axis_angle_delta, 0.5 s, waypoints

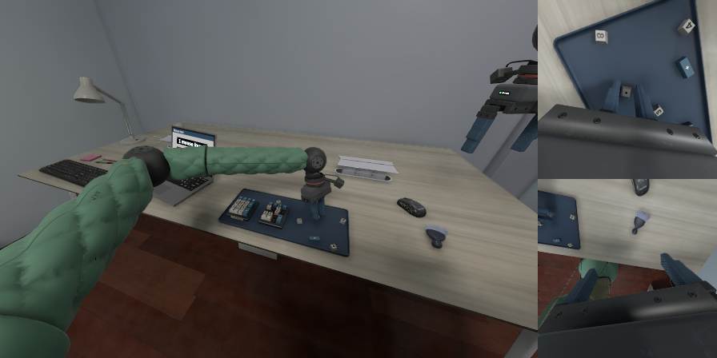R 491 -531 1091, 0 0 -100, 0 -100 0, 110. L 636 -226 776, -24 -16 -96, -58 82 0, 25. Camera 149 -11 1239, 85 -5 -53, -6 -100 0

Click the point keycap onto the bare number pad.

right position: 0.0 0.0 0.0; rotation: -0.67 -0.74 0.00 0.1
left position: 0.0 0.5 0.8; gripper: 0.0
